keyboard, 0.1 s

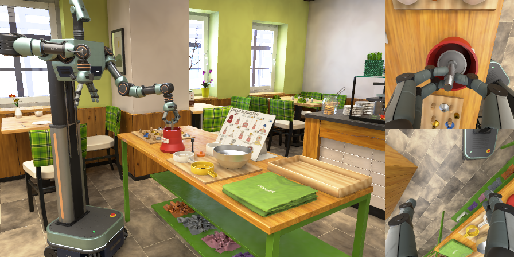R -520 175 1440, 0 100 0, 29 0 96, 126, tips 0 -75 146, 12 74 147, -12 74 147. L -134 381 1908, 13 99 -3, -85 10 -52, 5, tips 0 16 130, 12 -11 132, -12 -2 130. Base. Camera 562, 0 21 98, 100 0 0

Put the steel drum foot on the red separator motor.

L> r7 z6 thumb 0 2 0 index 0 -2 0 middle 0 -1 0
